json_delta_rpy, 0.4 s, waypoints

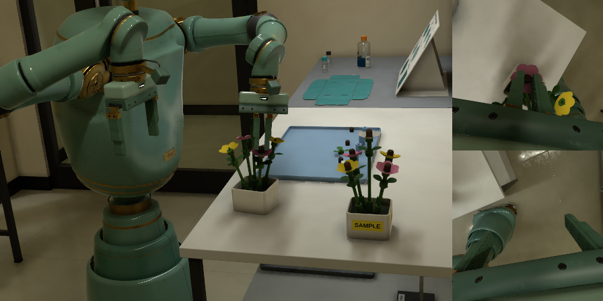R 361 -441 1083, 0 0 -100, 0 -100 0, 110. L 496 -145 980, 0 -26 -97, -92 -37 10, 12. Base. Camera 1047 -1427 1457, -42 84 -33, 90 42 -8

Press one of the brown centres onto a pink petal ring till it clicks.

{"right": {"position": {"x": 0.0, "y": 0.1, "z": 0.0}}, "left": {"position": {"x": -0.9, "y": 0.2, "z": -8.9}, "grip": 0.00}, "base": {"forward": 0.0, "left": -0.1, "turn_left": 0.0}}
